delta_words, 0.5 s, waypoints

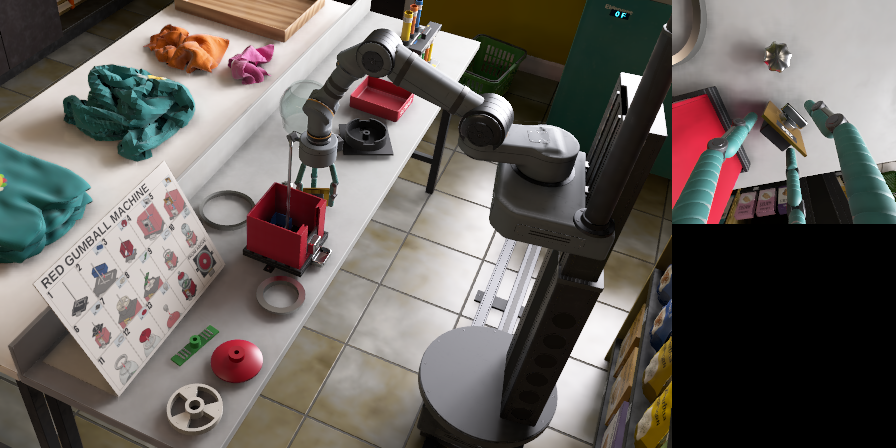R 47 1323 1533, 1 100 0, -8 0 100, 84. Base. Camera 1362, 5 68 73, 100 -8 0

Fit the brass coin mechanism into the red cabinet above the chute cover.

R down 12 tipaway 0 B500500500
